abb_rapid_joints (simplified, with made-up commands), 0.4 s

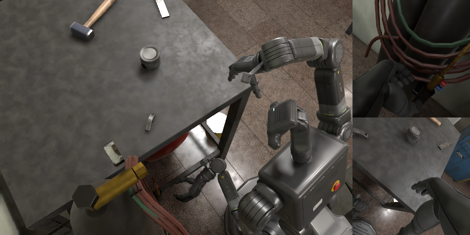R joints 169 7 -77 67 114 -115 69, 427 21 1102, -24 0 -97, 97 0 -24, 96, tips 15 -12 123, 21 106 124, 4 106 125, -13 107 122, -28 104 102. L joints 14 1 -20 112 -74 -105 156, 429 320 515, 64 60 -47, 67 -74 -2, 44, tips 15 -17 124, 21 -76 125, 4 -76 125, -12 -77 122, -28 -79 109. Torso joints 44. Camera 150 552 2019, 33 -28 -90, -66 -75 -1
T_ROB_R: MoveAbsJ [168.5,6.6,-76.8,66.9,113.7,-115.4,69.4], v10, fine, tool0;
T_ROB_R: g_MoveTo 96.0;
T_ROB_R: Set_thumb [14.9,-12.0,123.1];
T_ROB_R: Set_index [21.1,105.6,124.2];
T_ROB_R: Set_middle [3.9,106.3,125.3];
T_ROB_R: Set_ring [-12.6,106.7,121.6];
T_ROB_R: Set_little [-28.2,104.3,102.2];
T_ROB_L: MoveAbsJ [13.8,0.8,-19.9,111.5,-73.9,-105.2,155.5], v10, fine, tool0;
T_ROB_L: g_MoveTo 43.8;
T_ROB_L: Set_thumb [15.2,-17.5,124.0];
T_ROB_L: Set_index [20.9,-76.4,125.1];
T_ROB_L: Set_middle [4.0,-76.3,125.3];
T_ROB_L: Set_ring [-12.4,-77.0,121.5];
T_ROB_L: Set_little [-27.8,-79.1,109.1];
Set_torso [43.8];

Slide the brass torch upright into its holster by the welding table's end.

T_ROB_R: MoveAbsJ [168.6,6.5,-76.8,66.8,113.6,-115.4,69.4], v10, fine, tool0;
T_ROB_L: MoveAbsJ [10.3,1.1,-23.3,115.5,-75.8,-104.8,154.4], v80, fine, tool0;
T_ROB_L: g_MoveTo 44.1;
T_ROB_L: Set_thumb [15.1,-17.4,124.0];
T_ROB_L: Set_index [21.4,-76.0,125.8];
T_ROB_L: Set_middle [3.9,-76.2,125.3];
T_ROB_L: Set_ring [-12.5,-76.8,121.5];
T_ROB_L: Set_little [-27.2,-79.2,108.7];
